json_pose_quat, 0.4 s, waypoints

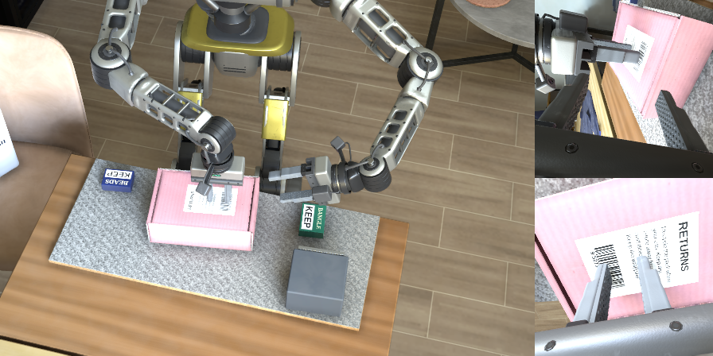R 499 27 103, 0 0 -100, 1 -100 0, 28. L 500 162 159, 2 -94 -34, -1 34 -94, 70. Base. Camera 1572 205 1587, -61 -4 -79, -10 99 3
{"right": {"position": [0.499, 0.027, 0.103], "rotation": [0.001, 1.000, 0.006, 0.002], "gripper": 0.028}, "left": {"position": [0.500, 0.162, 0.159], "rotation": [0.007, -0.009, 0.818, -0.575], "gripper": 0.070}, "base": [0.000, 0.000, 0.000]}

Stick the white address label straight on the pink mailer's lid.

{"right": {"position": [0.485, -0.014, 0.167], "rotation": [0.000, 1.000, 0.006, 0.000], "gripper": 0.101}, "left": {"position": [0.499, 0.162, 0.160]}}
